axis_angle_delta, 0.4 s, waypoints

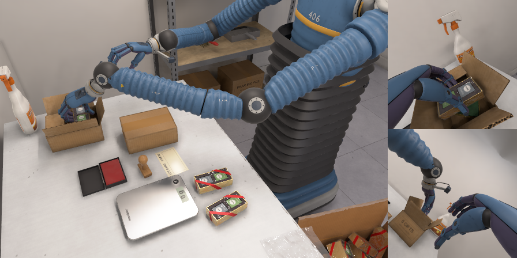R 807 -237 934, 75 15 -65, 64 12 76, 72, tips 15 -2 142, 23 85 142, 6 85 142, -11 86 137. L 995 -147 851, 7 -33 -94, -100 5 -9, 59, tips 15 -5 143, 23 -78 142, 6 -79 142, -11 -79 138. Camera 975 822 1555, -31 -68 -67, -91 41 0

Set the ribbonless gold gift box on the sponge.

right position: 0.0 0.0 0.0; gripper: 7.2; thumb: 0.0 0.1 0.0; index: 0.0 0.0 0.0; middle: 0.0 0.0 0.0; ring: 0.0 0.0 0.0
left position: 0.0 0.0 -2.7; rotation: -0.26 -0.90 0.36 0.1; gripper: 4.4; thumb: 0.0 -0.6 0.2; index: 0.0 0.4 -0.1; middle: 0.0 0.2 0.0; ring: 0.0 0.2 0.0
